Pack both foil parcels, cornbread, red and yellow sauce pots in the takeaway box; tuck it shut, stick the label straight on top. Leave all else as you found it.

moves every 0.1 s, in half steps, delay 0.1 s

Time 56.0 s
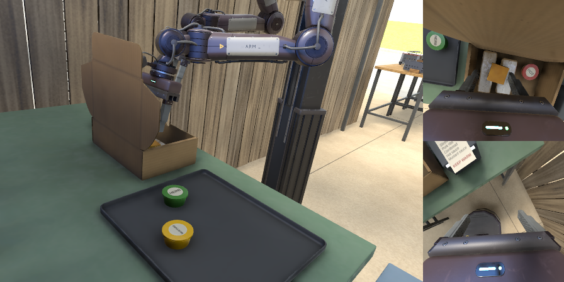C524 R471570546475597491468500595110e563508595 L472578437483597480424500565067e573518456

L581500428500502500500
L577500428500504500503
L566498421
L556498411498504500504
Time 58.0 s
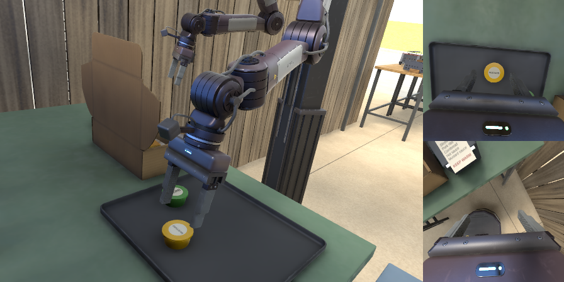C524 R471570546475597492468500595110e563508595 L495588363481596482430500572075e558515445

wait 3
L500496506
hold
L500496504
hold
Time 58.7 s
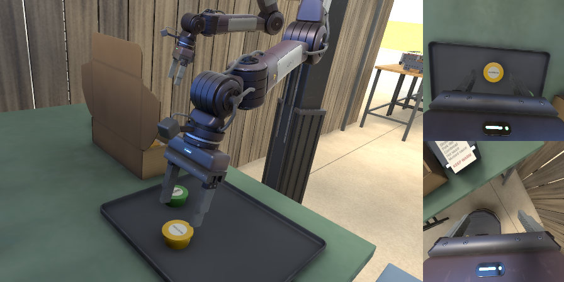C524 R471570546475597492468500595110e563508595 L495588364481596482430500572075e558515445

hold
L502518502500500500497
L502536502
L500542502
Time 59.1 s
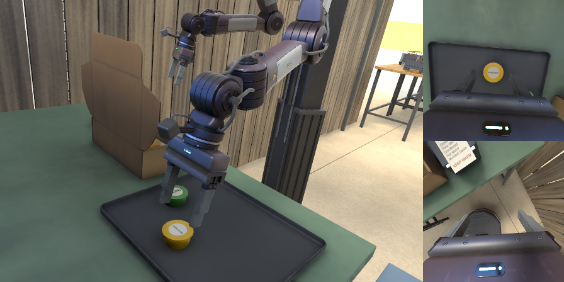C524 R471570546475597492468500595110e563508595 L495591364481597482430500572075e558515444

L500542502
L500538504500500500497
L500530504
L502516502
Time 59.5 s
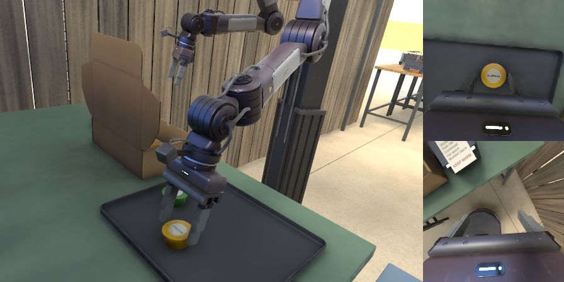C524 R471570546475597492468500595110e563508595 L495600364481597482430500572069e556513441

hold
hold
L502498504500500500497
hold
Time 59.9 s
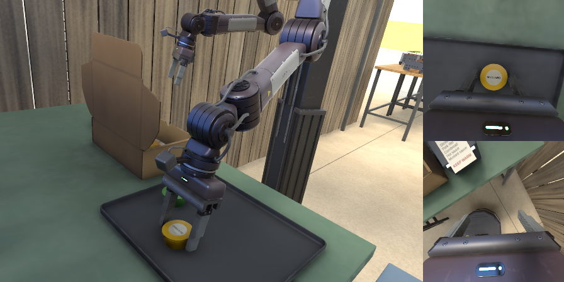C524 R471570546475597492468500595110e563508595 L495601364481597482430500572066e556513441

L500498502500500500497
hold
L500498502500500500497
hold
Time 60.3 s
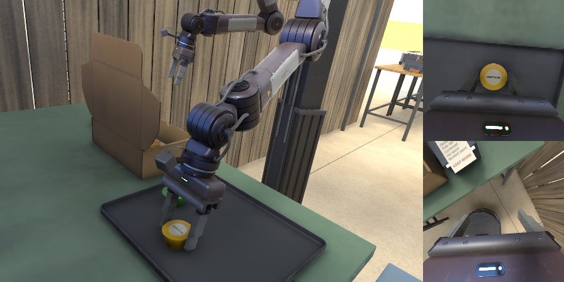C524 R471570546475597492468500595110e563508595 L495601364482597482430500572060e556513441

L502496502500500500497
hold
L502498502498500500497
hold
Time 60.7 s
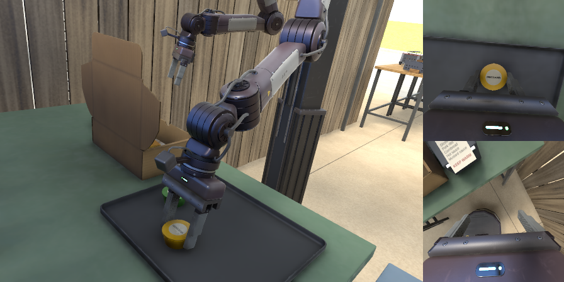C524 R471570546475597492468500595110e563508595 L495601364482597482430500572057e556513441

L500492502
L500460502
L500428506
L503408522
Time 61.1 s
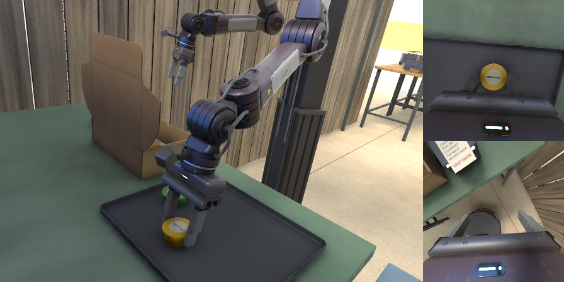C524 R471570546475597492468500595110e563508595 L495596364482597481430501572056e558515444

L502408544
L503432572
L503462596
L503484608
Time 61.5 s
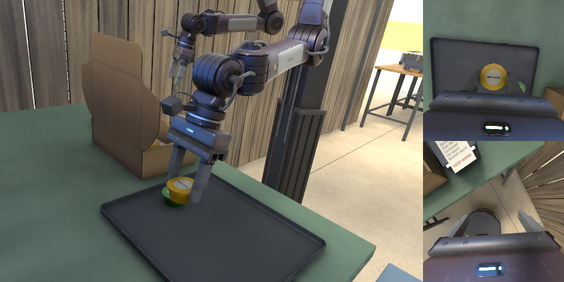C524 R471570546475597492468500595110e563508595 L496579376482596481430501572056e565518457

L501494612
L495500612
L489500611
L479500607
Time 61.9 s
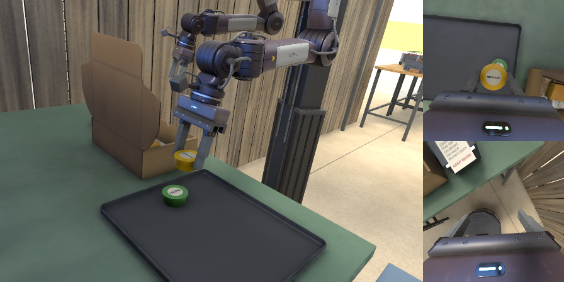C524 R471570546475597492468500595110e563508595 L495578400482596481430501572056e578518466

L467500604
L457500600502500502500
L448500597
L444500595
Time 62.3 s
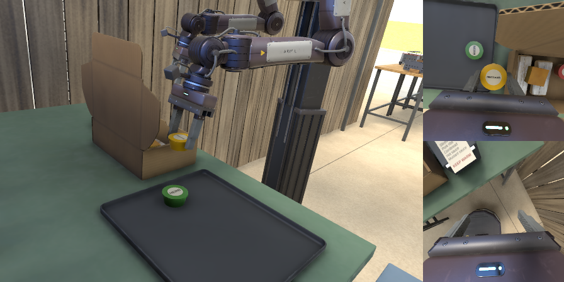C524 R471570546475597492468500595110e563508595 L487578423481596482430500571056e582517462

L442498593
L440498593
L440498591
L440498593
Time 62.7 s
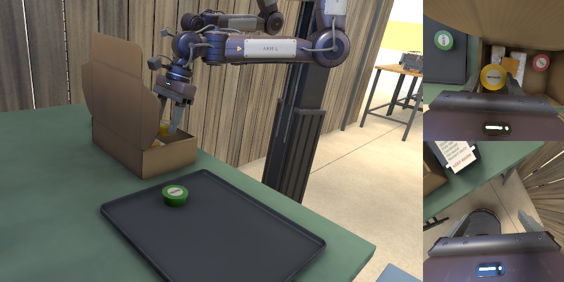C524 R471570546475597492468500595110e563508595 L474578444481596481430500571056e572518455

L440498593
L440498593
L442498589
L453496572
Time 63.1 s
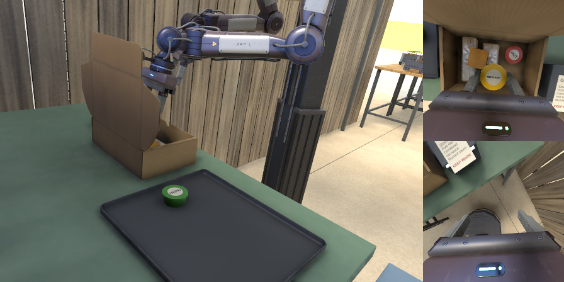C524 R471570546475597492468500595110e563508595 L460578464481596481430500571056e556517457

L468496552
L485498527
hold
hold
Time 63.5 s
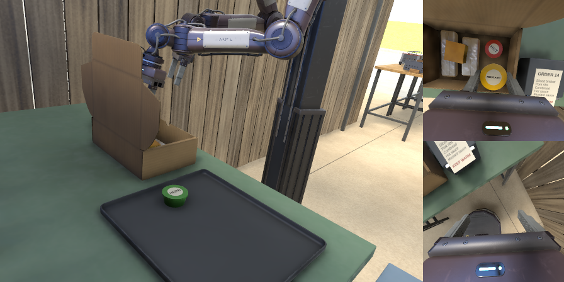C524 R471570546476597491468500595110e563508595 L454578474481596481430500571056e550516460

hold
hold
hold
L502500498
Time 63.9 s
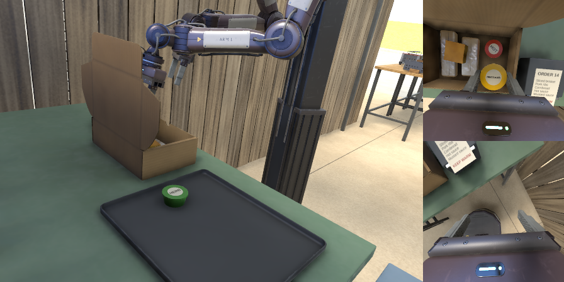C524 R471570546475597491468500595110e563508595 L454578473481596482430500572056e550516460

hold
L504500498
hold
hold
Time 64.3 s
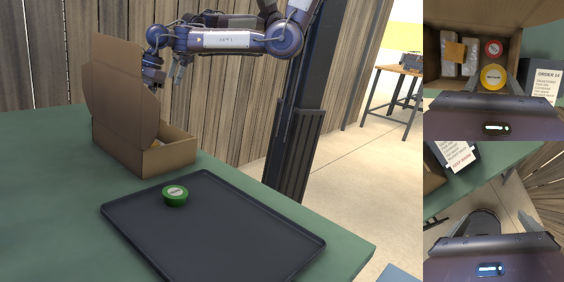C524 R471570546475597491468500595110e563508595 L454579473481596482430500572056e550516460

L502528498
L502556496e497500512
L504568496
L502566496500502500500
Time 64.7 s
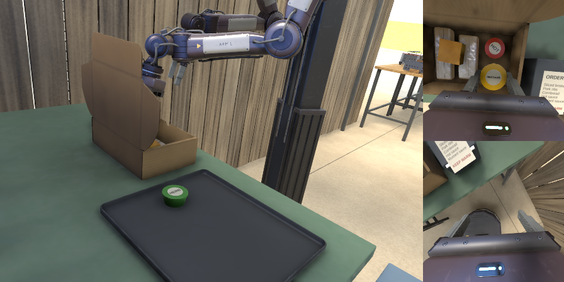C524 R471570546475597491468500595110e563508595 L454589472481596482430500572056e550516463

L502558498
L502546498
L502532498
L502522500500500500508
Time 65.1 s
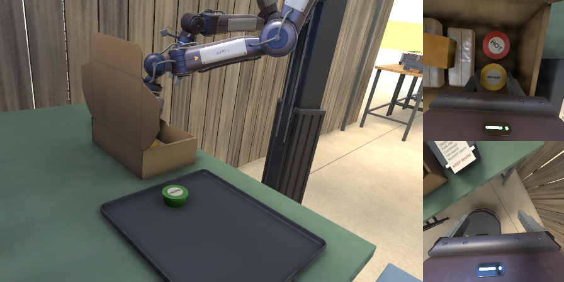C524 R471570546475597491468500595110e563508595 L454600472481597482431500572056e547515466

hold
hold
L502498498
hold
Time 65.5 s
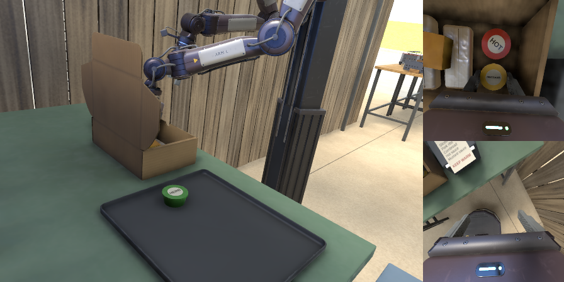C524 R471570546475597491468500595110e563508595 L454602472482597482431500572064e546515466

hold
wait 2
L502470500
L502438500
L504420498
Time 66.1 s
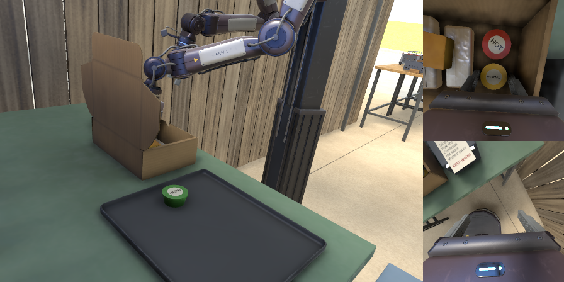C524 R471570546476597491468500595110e563508595 L454597472481597482431500572064e548516465

L508416494
L516432489500508500500
L521454483500518500500
L521472481500526500500
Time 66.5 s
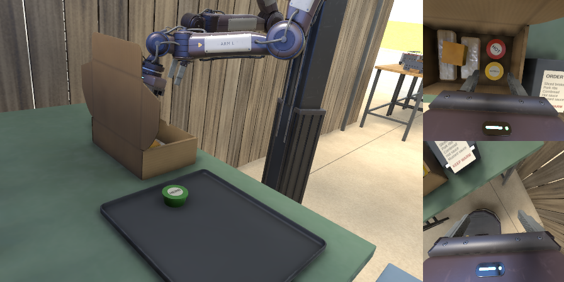C524 R471570546475597491468500595110e563508595 L456581470480597483434500575064e554517459

L521486481500530500500
L523494481500532500500
L523496479500532500500
L525498479500530500500
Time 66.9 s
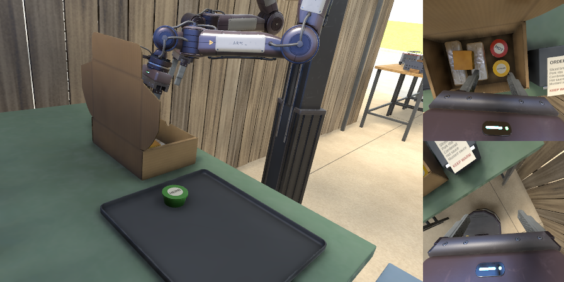C524 R471570546475597491468500595110e563508595 L461578466477597488453500588064e563518458

L525498481500528500500
L515498487500516500500
L506500496
hold
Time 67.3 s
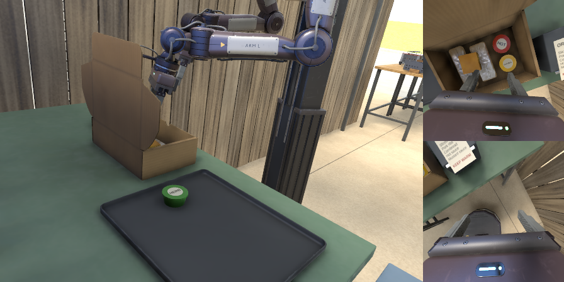C524 R471570546475597491468500595110e563508595 L464578463475597492468500595064e568518458

L502500502500500500500
B500500501
L502498500 B500500510
B500501526
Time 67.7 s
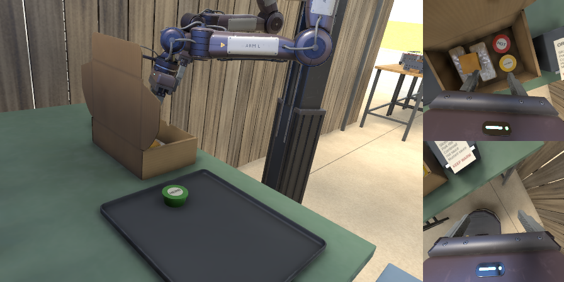C524 R471570546476597491468500595110e562508595 L465578463475597492468500595064e568518458

B500502543
B499502554
B499502561
B499502561
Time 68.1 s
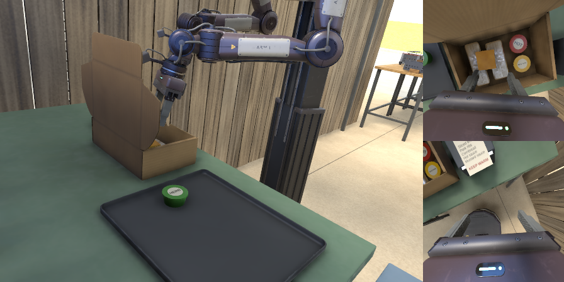C524 R469570532477597488455500589110e552508593 L474578448477597488455500589064e579518459

B499502555
B499502543
B500501528
hold
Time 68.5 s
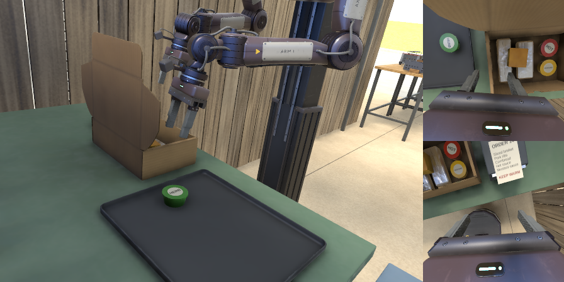C524 R470570516479597485442500581110e543508590 L488578434479597485442500581064e588518460

hold
hold
hold
hold
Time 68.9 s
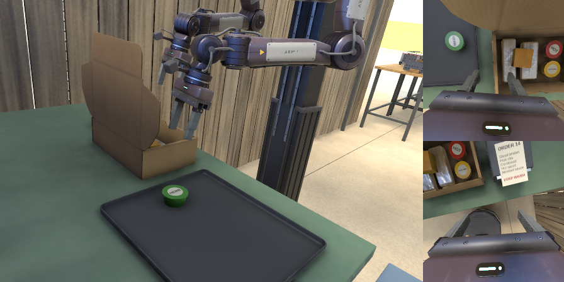C524 R470570515479597485441500581110e543508589 L488578434479597485441500581064e588518460

hold
R473498485502486500491 L506492490500514498497
R443496471502472500479 L509486480500526498500
R430496463504466500500 L511484477500530496500
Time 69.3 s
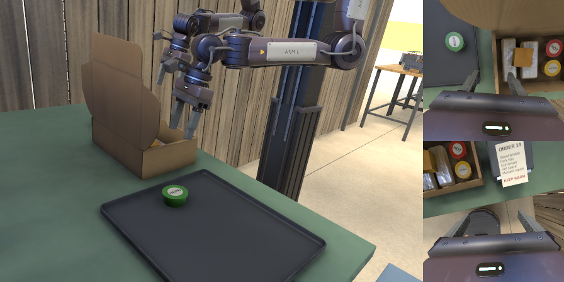C524 R465570513480597484436500576110e542512580 L489577432479597486447501585064e588518462

R426496461504464500468 L511484477500530496492
R422496462504464500500 L511482477500530496500
R424496462504462500481 L511484479500532496497
R424494464504462500500 L509484480500532496500
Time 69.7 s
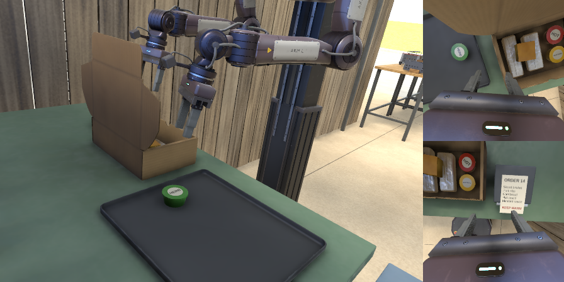C524 R448569504486597482417498556071e529518559 L491574427479597491468502595051e587518465

R424494464504464500489 L509484478500530498496
R424492462504464502500 L507484478500530496500
R428490463504462502493 L505484480500530496497
R438488467502462500500 L505484480500530496500
